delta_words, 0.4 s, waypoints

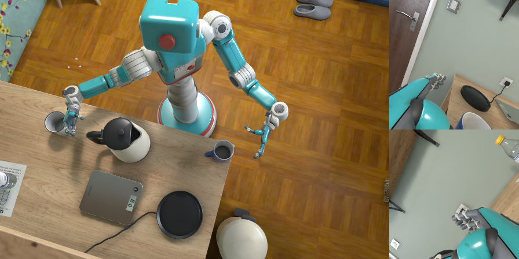R -452 993 268, 72 -41 -55, -60 2 -80, 54, tips 10 -1 82, 14 63 83, 3 63 83, -8 64 80, -18 64 70. L 166 1031 210, -96 17 -24, -24 0 97, 63, tips 10 25 70, 14 -88 70, 3 -88 71, -8 -88 68, -20 -83 54. Camera 1187, -3 97 24, 100 3 0

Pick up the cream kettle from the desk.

R down 30 tipaway 0 open 1t500500500i500501500m500500500r500500500l500501500 L down 29t500500500i500500500m500500500r500501501l500500500
